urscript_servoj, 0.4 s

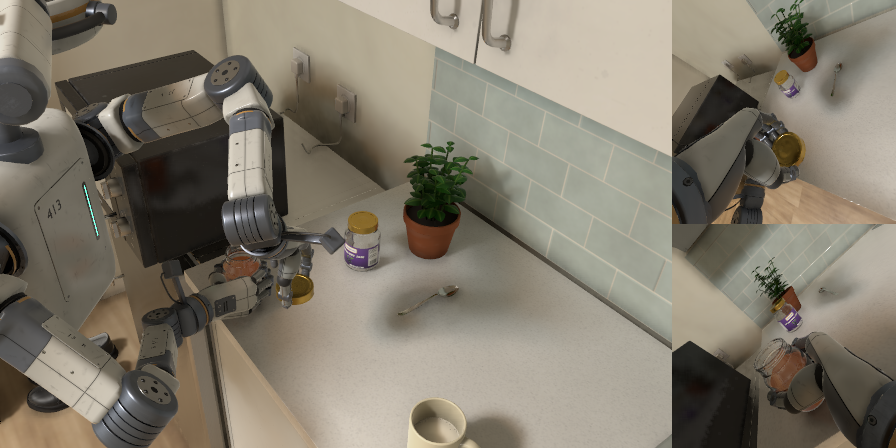R joints 58 12 -120 108 -48 -49 -169, 273 212 55, -17 96 -20, 98 18 -1, 52, tips 16 14 124, 20 81 125, 4 82 125, -13 86 122, -28 87 109. L joints 113 3 -109 84 103 -110 159, 421 40 181, 0 -1 -100, -8 -100 1, 52, tips 14 -16 124, 22 -83 126, 4 -83 125, -12 -76 122, -27 -78 109. Torso joints 641. Camera 622 -682 857, -15 79 -60, 98 19 0
servoj([1.0081, 0.2147, -2.0899, 1.8801, -0.8445, -0.8514, -2.9504]) # right
rq_move(116) # right
set_thumb([0.016, 0.014, 0.124]) # right
set_index([0.020, 0.081, 0.125]) # right
set_middle([0.004, 0.082, 0.125]) # right
set_ring([-0.013, 0.086, 0.122]) # right
set_little([-0.028, 0.087, 0.109]) # right
servoj([1.9799, 0.0464, -1.9109, 1.4727, 1.8026, -1.9148, 2.7779]) # left
rq_move(116) # left
set_thumb([0.014, -0.016, 0.124]) # left
set_index([0.022, -0.083, 0.126]) # left
set_middle([0.004, -0.083, 0.125]) # left
set_ring([-0.012, -0.076, 0.122]) # left
set_little([-0.027, -0.078, 0.109]) # left
set_torso([0.641])

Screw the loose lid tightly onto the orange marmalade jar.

servoj([1.0434, 0.2073, -2.0718, 1.9228, -0.7794, -0.8651, -2.9902]) # right
rq_move(156) # right
set_thumb([0.018, 0.057, 0.111]) # right
set_index([0.020, 0.056, 0.121]) # right
set_middle([0.004, 0.067, 0.122]) # right
set_ring([-0.012, 0.082, 0.122]) # right
set_little([-0.027, 0.084, 0.110]) # right
servoj([1.9785, 0.0469, -1.9103, 1.4738, 1.8010, -1.9146, 2.7780]) # left
rq_move(156) # left
set_thumb([0.019, -0.058, 0.110]) # left
set_index([0.020, -0.053, 0.119]) # left
set_middle([0.004, -0.070, 0.123]) # left
